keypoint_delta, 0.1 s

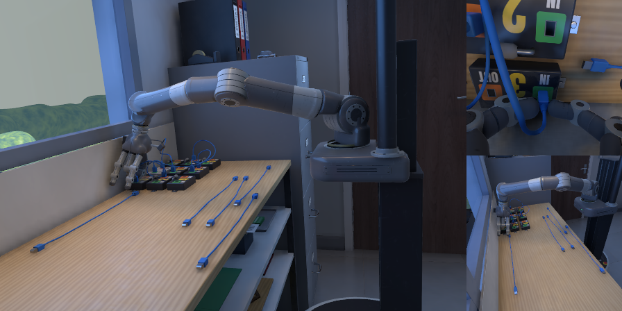R -403 335 1428, -23 97 -1, -25 -7 -97, 10, tips 0 -18 156, 30 104 171, 0 14 158, -30 105 171. Base. Camera 378, -2 19 98, 100 9 0

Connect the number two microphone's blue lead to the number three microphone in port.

R500493499503501513496499486t500491501i500506497m500509501r500506496 B500500500
